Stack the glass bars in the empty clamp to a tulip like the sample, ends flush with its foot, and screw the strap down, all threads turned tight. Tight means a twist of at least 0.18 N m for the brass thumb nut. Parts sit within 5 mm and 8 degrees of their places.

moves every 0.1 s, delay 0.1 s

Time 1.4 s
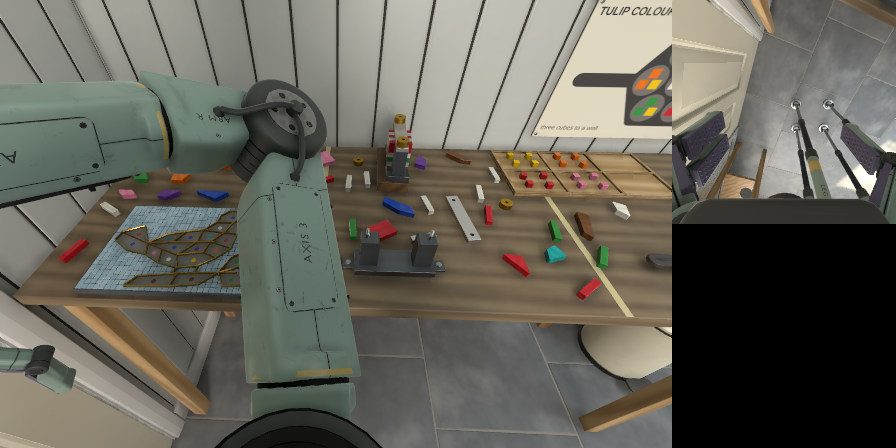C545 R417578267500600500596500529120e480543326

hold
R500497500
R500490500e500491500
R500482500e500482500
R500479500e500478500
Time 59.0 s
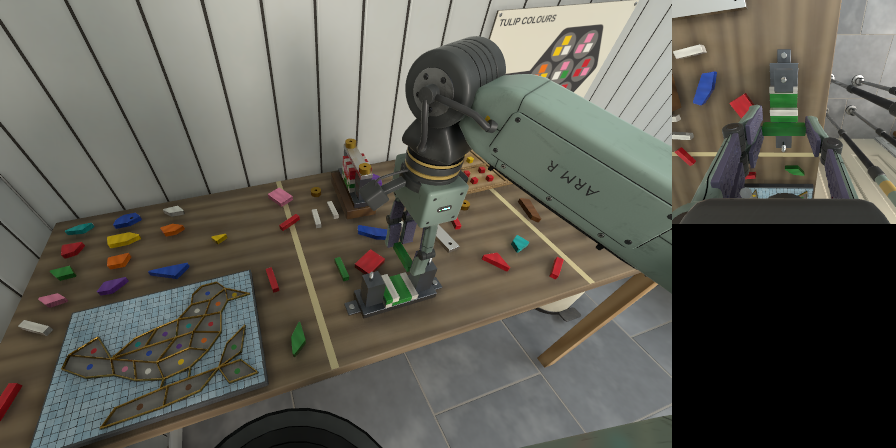C545 R526589321500600500529500404049e578550251

R501523501
R501531501
R500534501e503513499
R500532501
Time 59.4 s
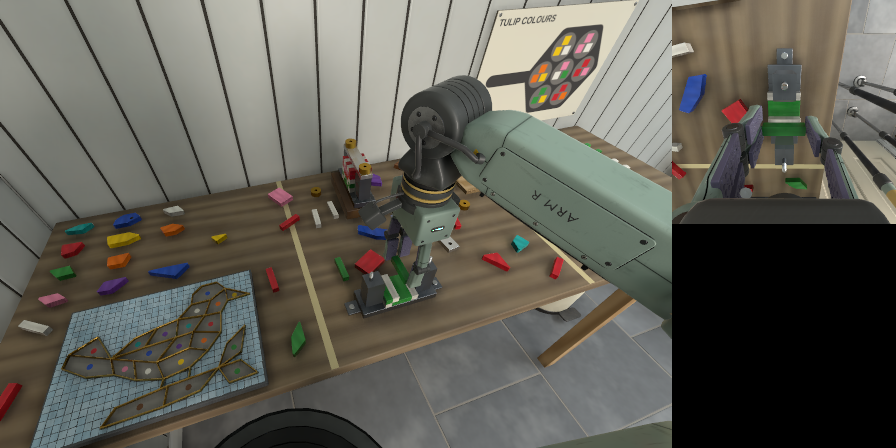C545 R526600322500600500529500404049e580556251

R500523500
R500516500500500500500
R499509499
R498505498
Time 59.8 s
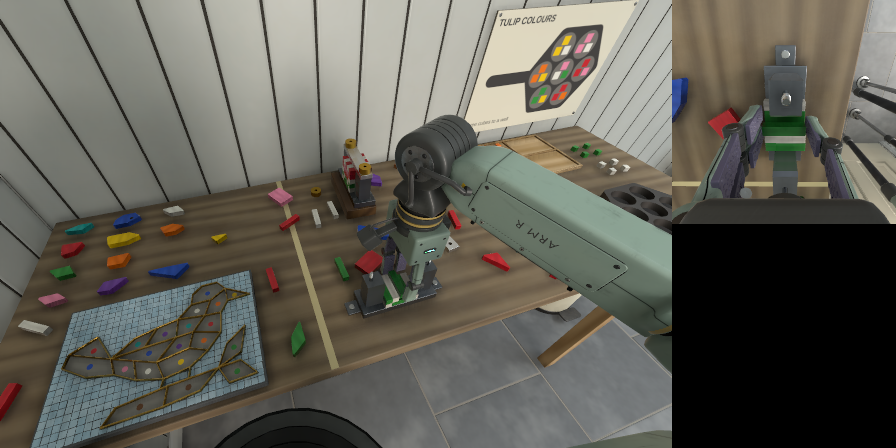C545 R526608322500600500529500404049e580559250

hold
hold
hold
R499500499500500500510
hold
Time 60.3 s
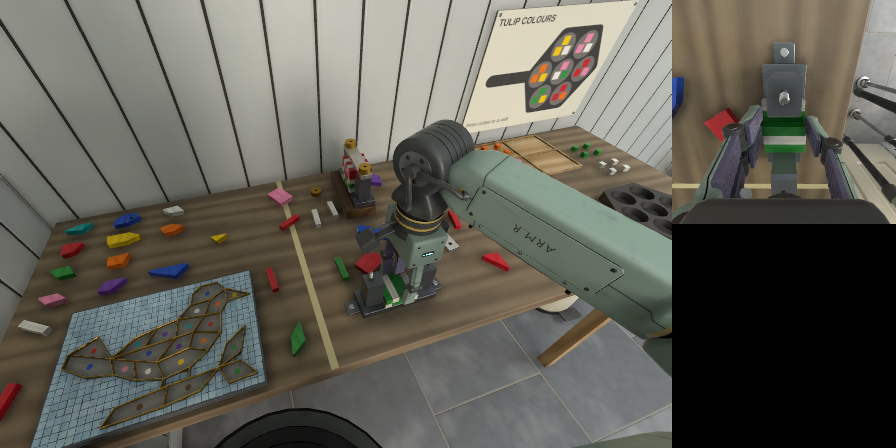C545 R525609321500600500529500404049e580559250

R500500500
hold
R500496500
R500489500
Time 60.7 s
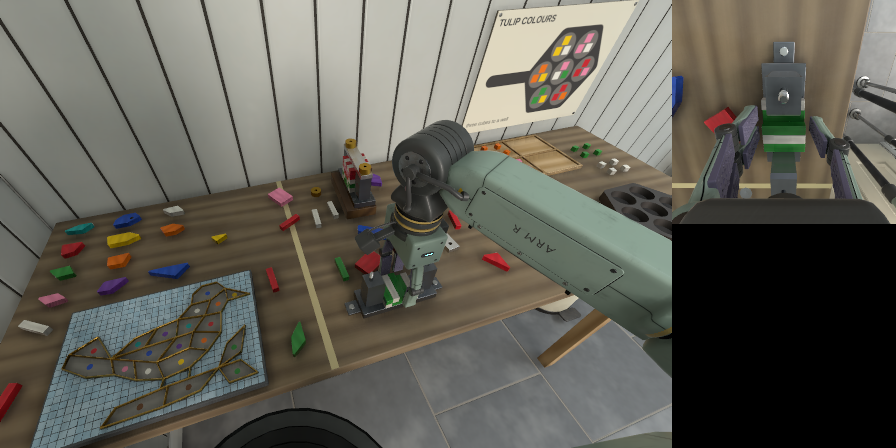C545 R525609321500600500529500404059e580559250

R500476500
R500463500
R497456504500500500503
R492457511500500500503
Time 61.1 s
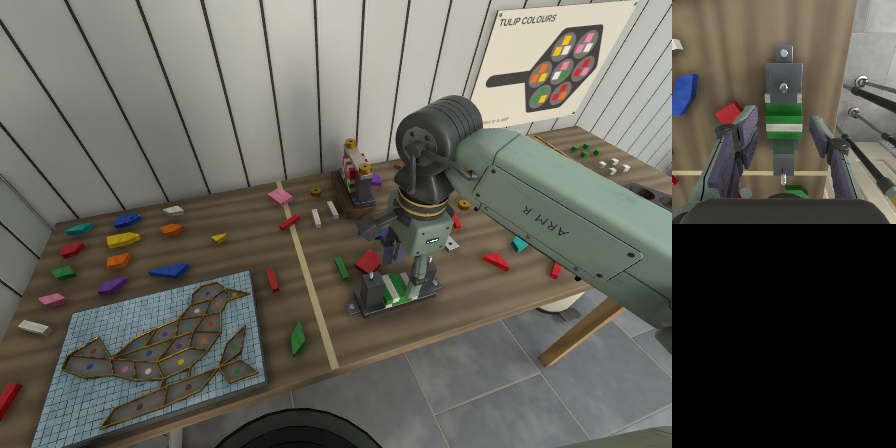C545 R525597321500600500529500404059e579553251

R483470522499501500503
R475490534
R470506541500501500500
R468513542501501500500e482492546
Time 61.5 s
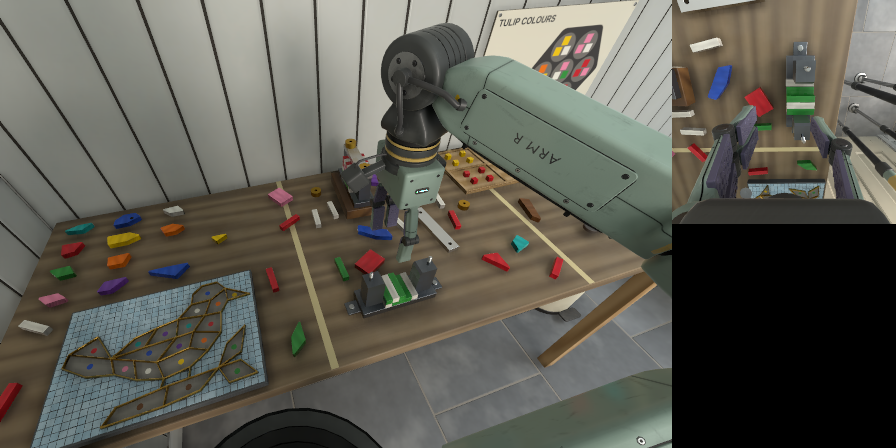C545 R518587332500600499528499404062e573546267

R468516541501502500500
R469518541
R469520542501502500500
R470520541
